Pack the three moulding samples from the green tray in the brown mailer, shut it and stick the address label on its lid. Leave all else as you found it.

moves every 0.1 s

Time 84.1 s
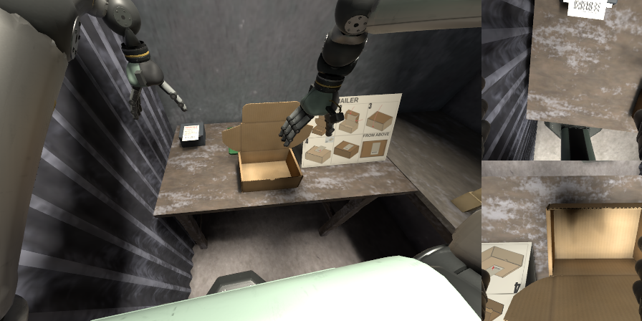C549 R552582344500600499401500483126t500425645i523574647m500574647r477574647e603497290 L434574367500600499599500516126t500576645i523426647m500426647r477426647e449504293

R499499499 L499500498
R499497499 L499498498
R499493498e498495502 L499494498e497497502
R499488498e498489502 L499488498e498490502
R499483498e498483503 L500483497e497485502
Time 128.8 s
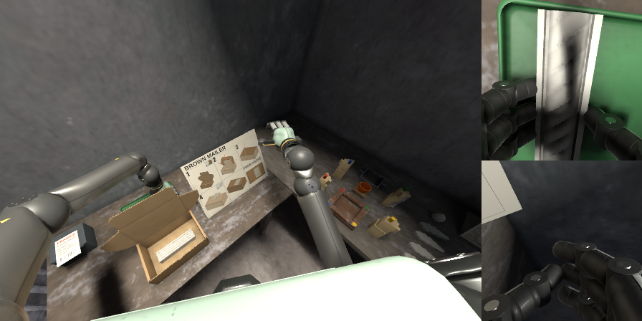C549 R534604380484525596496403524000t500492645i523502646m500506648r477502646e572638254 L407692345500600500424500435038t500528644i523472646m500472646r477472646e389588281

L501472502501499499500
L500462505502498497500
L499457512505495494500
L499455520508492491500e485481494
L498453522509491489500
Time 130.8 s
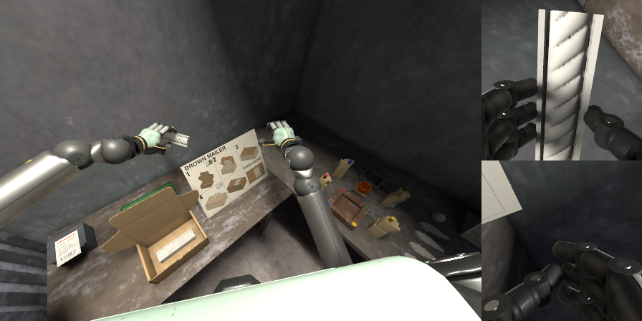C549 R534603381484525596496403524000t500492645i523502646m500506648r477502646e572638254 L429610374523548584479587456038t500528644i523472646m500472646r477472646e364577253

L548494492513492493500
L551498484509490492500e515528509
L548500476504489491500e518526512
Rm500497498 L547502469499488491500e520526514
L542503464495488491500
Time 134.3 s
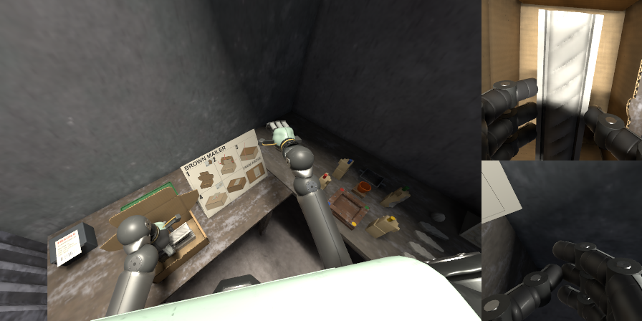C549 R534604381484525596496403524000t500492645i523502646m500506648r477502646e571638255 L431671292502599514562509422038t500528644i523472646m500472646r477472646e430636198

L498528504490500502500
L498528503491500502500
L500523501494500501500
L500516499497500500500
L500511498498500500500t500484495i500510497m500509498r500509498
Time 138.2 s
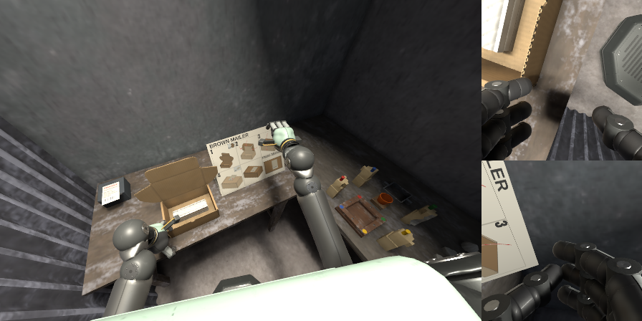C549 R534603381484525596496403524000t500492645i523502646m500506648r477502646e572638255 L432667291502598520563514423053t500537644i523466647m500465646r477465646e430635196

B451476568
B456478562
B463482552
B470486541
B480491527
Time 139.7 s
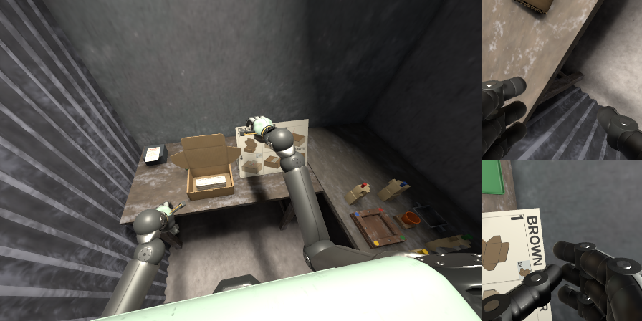C549 R511607391471543585493410543000t500492645i523502646m500506648r477502646e557634274 L425671316485589543556544430063t500541644i523461647m500461646r477461646e420636205

R449492502487497496500 L488507545515502508500
R450493500488498496500 L488505544515503507500
R450496501490499496500 L487504544514504506500
R449501504492500496500 L484501545513505505500
R451505506494501497500 L480497544512505503500
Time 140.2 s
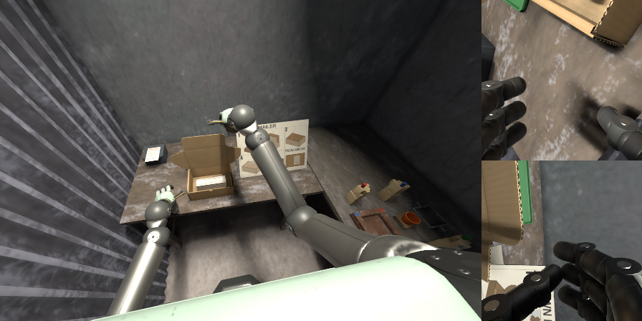C549 R483606393473562574485422560000t500492645i523502646m500506648r477502646e546621294 L417674342478572565545567441063t500541644i523461647m500460646r477461646e425638215

R451509507496502497500 L476494542510506500500
R451513507498503497500 L473490540509508498500
R454515508500502498500 L473486539507510497500
R460515507502501498500 L474483538504510495500
R470512505 L478478538502510494500
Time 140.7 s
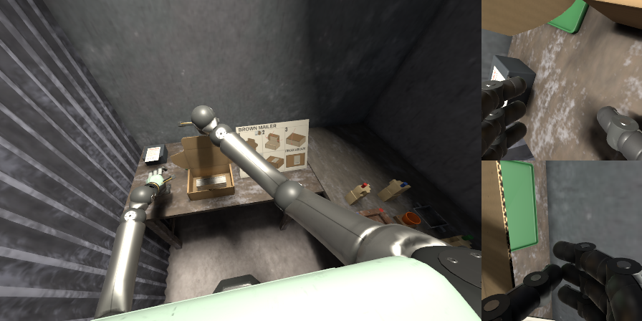C549 R457613397480565573483424563000t500492645i523502646m500506648r477502646e537608305 L404669365491563577539573444063t500541644i523461647m500460646r477461646e424637232

R482507503502500500500 L483474539501511493500
R493502500 L490470538499512493500
L495467536498511493500
L499471529498509494500
L502477521498507495500
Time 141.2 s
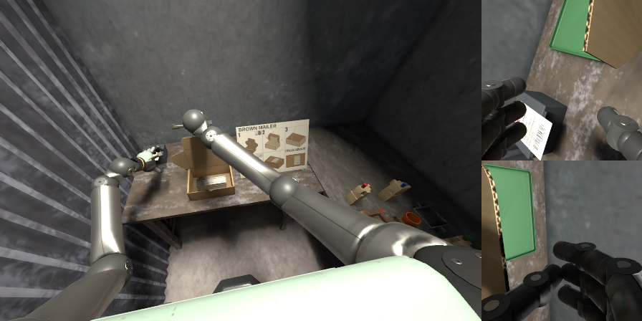C549 R452615398480564574483423562000t500492645i523502646m500506648r477502646e535606306 L399654385514564576536568436063t500541644i523460647m500460646r477461646e415626260

L502487510498504497500
R501499499 L501494501
hold
hold
hold
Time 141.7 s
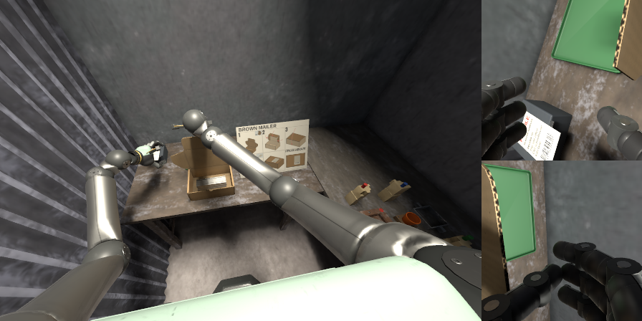C549 R452615398480564574483423562000t500492645i523502646m500506648r477502646e535606306 L399651388518565574535566434063t500541644i523461647m500460646r477461646e414623265

hold
hold
L502499499
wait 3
R504502495
R507505491500501500500
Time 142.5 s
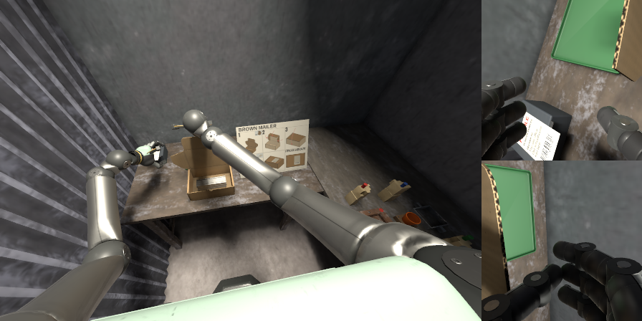C549 R452616398480564574483423562000t500492645i523502646m500506648r477502646e535606305 L399651388518565574536566434063t500541644i523461647m500460646r477461646e414623265

R509507489
R509506489
R508507488502501501500
R507508487504501501500t500500499m500496498
R506510486506500501500m500496498
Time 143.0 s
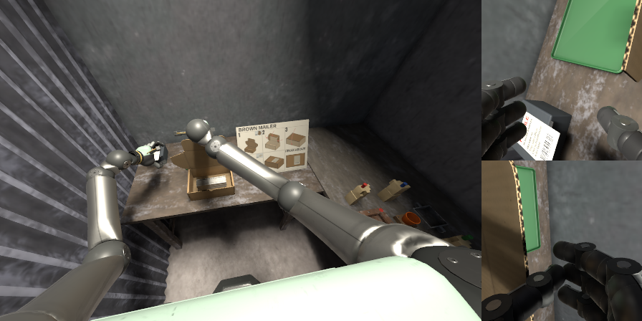C549 R455618392480561576485421560000t500495643i523502646m500508648r477502646e542610305 L399651388518565574536566434063t500541644i523461647m500460646r477461646e414623266

R506512487507500501500t500498500
R506514487508501501500
R506516487508501502500
R505518488509500502500t500494502m500494498e523490511
R505520488510500501500
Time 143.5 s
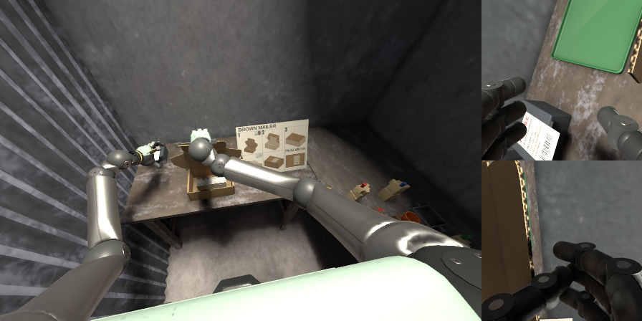C549 R456620384477548585489412547000t500501640i523502646m500511649r477502646e554608310 L399651389518565574535566434063t500541644i523461647m500460646r477461646e414623267

R505521489510500501500
R505519488510500502500t500493503
R506520488509500502500
R505523489508500502500
R504523494506501502500
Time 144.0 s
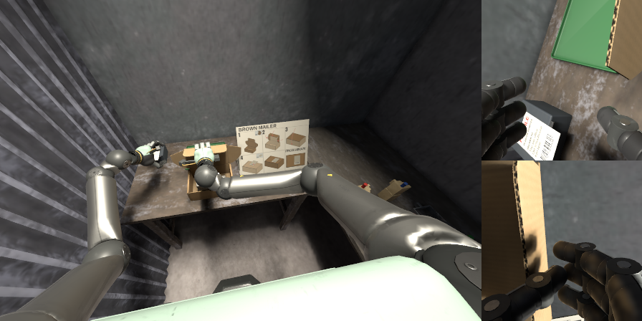C549 R458631377476534591492406533000t500495642i523502646m500509648r477502646e557600314 L399651388518565574535566434063t500541644i523461647m500460646r477461646e414623266

R503522499505501501500
R503522503504500500500
R502520504504500501500
R502519505504500501500
R501517506505500501500e491506495
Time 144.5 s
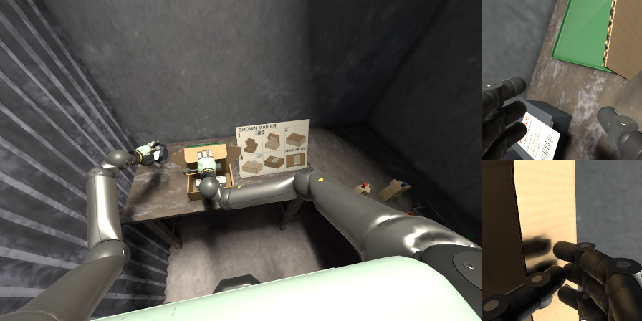C549 R459643378476526593493404525000t500495642i523502646m500508648r477502646e553603312 L399651388518565574535566434063t500541644i523461647m500460646r477461646e414623266

R501514506504500501500e491504496
R500510506504500501500t500502499i500498499m500494497r500498499
R501506504t500513493i500491496m500487494r500491496
R502502500t500516489i500489494m500485492r500489494
R504502493t500503496i500502499m500496496r500500498
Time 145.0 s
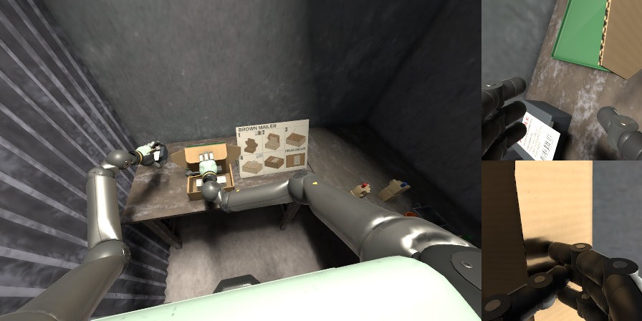C549 R459647381476521595495402520000t500499640i523496643m500509648r477501645e550605310 L399651388518565574536566434063t500541644i523461647m500460646r477461646e414623266

R506505486499500500500t500476504i500528505m500518500r500517502
R510507476498500500500t500459505i500544505m500532500r500534504
R513509470497500500500t500461505i500537503r500538502
R512510471495500499500t500462502i500524500m500522499r500527500e506502499
R510508477493501498500t500482500m500509499r500516499
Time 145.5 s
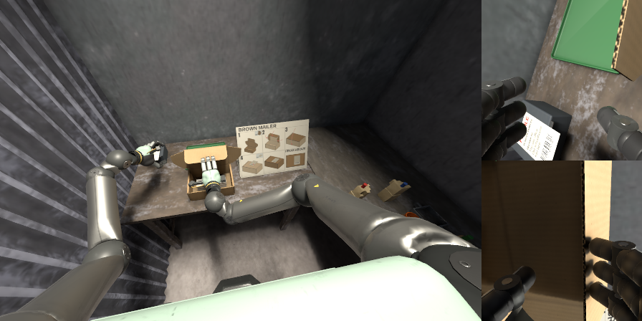C549 R463652369476526593494403525058t500463644i523535647m500538648r477536647e552606309 L399651388518565574535566434063t500541644i523461647m500460646r477461646e414623266

R506507487489502497500t500493500i500505500r500507499
R503507494485503496500t500501500i500502500r500504499
R505505498483503497500m500499500
R508504499482502498500r500498500
R515504499482500499500m500497499
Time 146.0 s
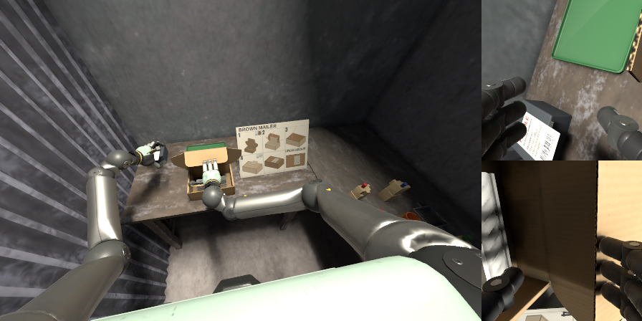C549 R466656365482552584490414551068t500457644i523541647m500543647r477543646e561611305 L399651388518565574536566434063t500541644i523461647m500460646r477461646e414623265

R521503499482499500500
R525502499484498502500t500502501m500496499r500497501
R529501498485497503500i500499500m500498500
R533499499488497504500m500500501r500496500
R536495501491497506500m500501500r500498500
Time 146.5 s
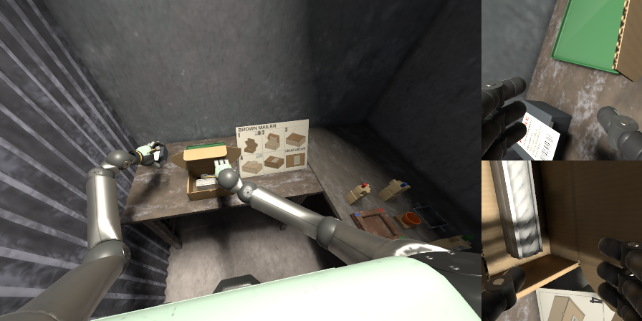C549 R479657364476573564490432573063t500458645i523541647m500539646r477540647e570629281 L399651388518565574535566434063t500541644i523461647m500460646r477461646e414623265

R541494507495497508500m500501500r500499500
R545494515499497509500r500501500e484517458
R542492526504498511500e487508478
R536490535508498512500
R528487538510498513500
